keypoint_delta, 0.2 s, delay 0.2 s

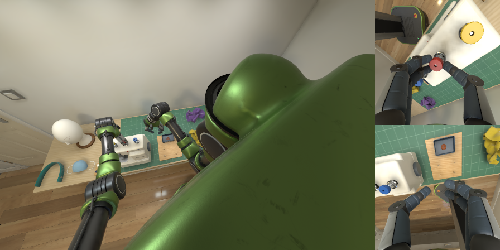R -212 740 406, 0 100 0, 99 0 13, 27, tips 0 -22 145, 12 22 147, -12 22 146. L -439 791 359, 19 97 -15, -73 24 64, 19, tips 0 18 145, 12 -19 147, -12 -17 147. Base. Camera 1832, 0 85 53, 100 0 0

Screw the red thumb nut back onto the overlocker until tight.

R500500500495500499504500500t500500500i500500500m500500500 L491499483492502512534496544t500507500i500494500m500492499
